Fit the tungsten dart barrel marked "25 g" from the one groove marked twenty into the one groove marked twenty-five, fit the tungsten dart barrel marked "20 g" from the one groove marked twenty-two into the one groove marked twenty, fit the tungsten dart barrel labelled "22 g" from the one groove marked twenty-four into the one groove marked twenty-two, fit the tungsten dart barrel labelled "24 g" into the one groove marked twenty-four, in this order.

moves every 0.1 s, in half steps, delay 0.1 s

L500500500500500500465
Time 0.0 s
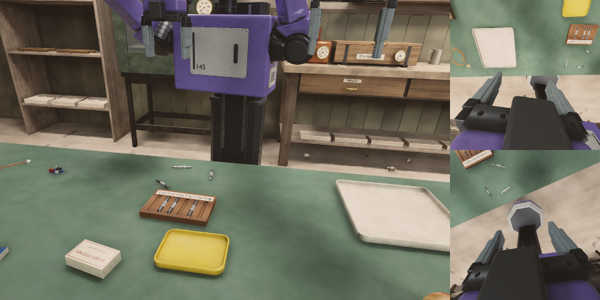C523 R463516437500600500406500535094e398459490 L550508377500600500406500535094e530443458

L496504499500502500500
L490510498500506500500
L476522497500516500500e502500498
L460536494500524500500e509498496
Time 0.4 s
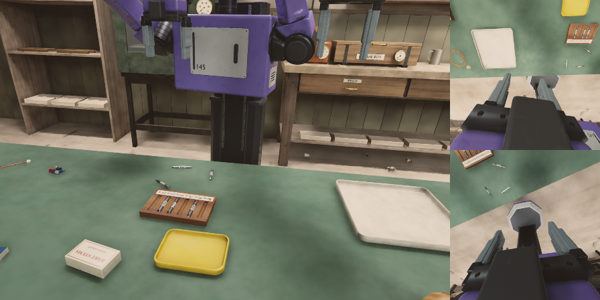C523 R463516437500600500406500535094e398459490 L548510376500600500408500539059e530443457

L445548491500532500500e514496493
L435556487500538500500e513498486
L431560486500542500500e506504481
L431562486500544500500e507508475
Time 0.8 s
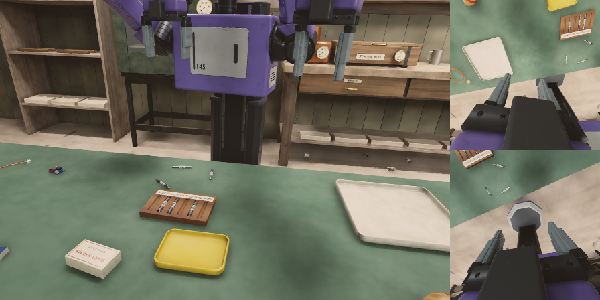C523 R463516437500600500406500535094e398459490 L537520374500600500420500560059e532443455

L429562488500544500500e506510473
L429560488500542502500e498514471
L429560488500542502500
L431562488498542502500
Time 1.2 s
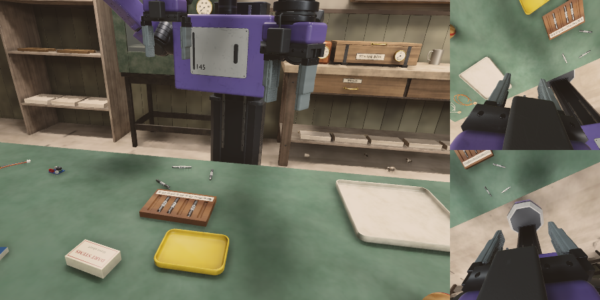C523 R463516437500600500406500535094e398459490 L524532372500600501440499580059e532446449

L429562488498542500500e496522460
L429562488498542500500
L429562486500542502500
L431562486500544502500
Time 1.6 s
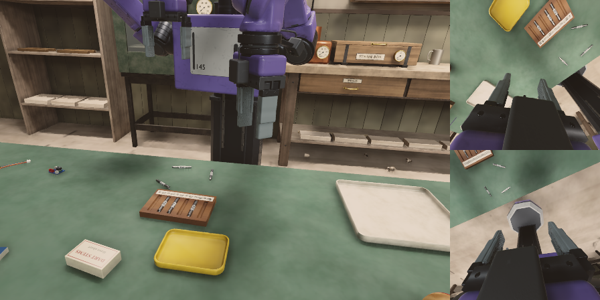C523 R463516437500600500406500535094e398459490 L512542369500600500461500592059e531449443

L431562486500544502500
L431564488500542500500
L433564489500542500500
L437566489498540500500
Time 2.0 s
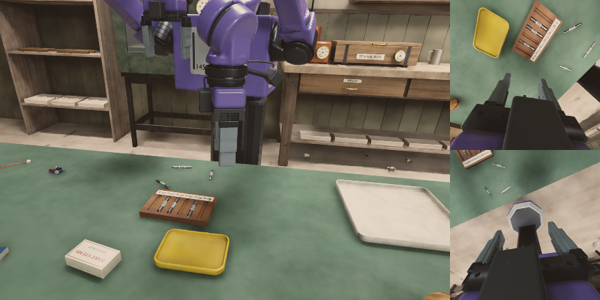C523 R463516437500600500406500535094e398459490 L497556366500600501492499600059e525460433

L445562489498538502500
L455558491498534502500
L467550493500528502500
L476544495500520500500
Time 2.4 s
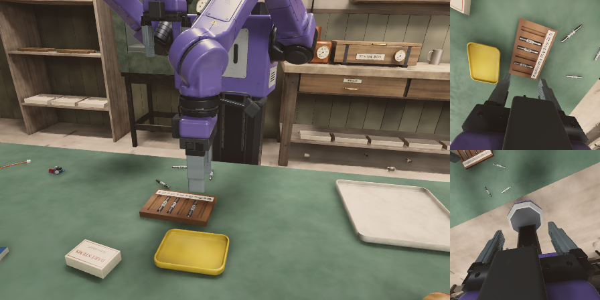C523 R463516437500600500406500535094e398459490 L488567365500600501516499599059e522469428

L486534497
L492526498498504500500
L496516499
Le507502493
